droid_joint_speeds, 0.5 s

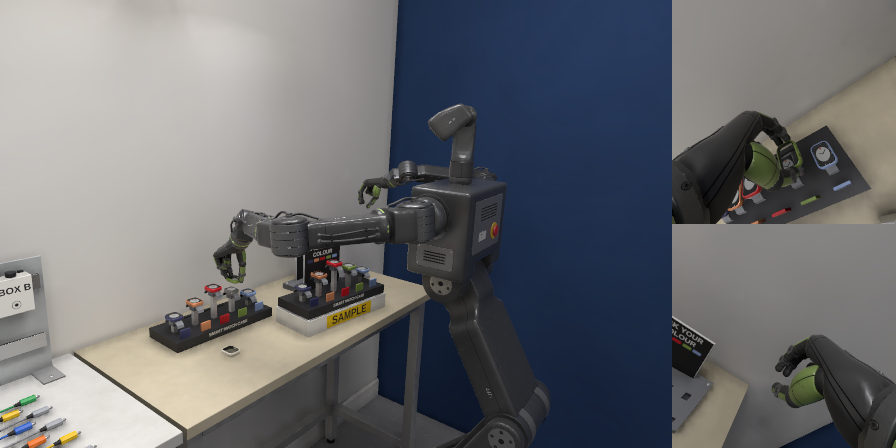R joints 96 74 -87 119 -131 57 -123, 538 -310 287, 38 0 -93, 93 0 38, 16, tips 15 31 125, 24 62 125, 6 62 125, -10 40 66, -22 39 59. L joints 84 59 -90 87 71 -50 35, 589 327 136, -1 -8 -100, -100 3 1, 40, tips 15 -18 124, 23 -73 125, 7 -74 125, -10 -42 56, -22 -42 51. Torso joints 473. Base. Camera -523 1310 657, 58 -78 -23, -80 -60 3

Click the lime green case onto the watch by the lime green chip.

[0.00, 0.00, 0.00, 0.00, 0.00, 0.00, 0.00, 0.83, 0.000, 0.000, 0.000, 0.000, 0.000, 0.000, 0.000, 0.000, 0.000, 0.000, 0.000, 0.000, 0.000, 0.000, 0.000, -0.03, 0.07, 0.01, 0.00, 0.02, 0.02, -0.06, 0.73, 0.000, 0.000, 0.000, 0.000, 0.000, 0.000, 0.000, 0.000, 0.000, 0.000, 0.000, 0.000, 0.000, 0.000, 0.000, 0.000, 0.000, 0.000, 0.000]
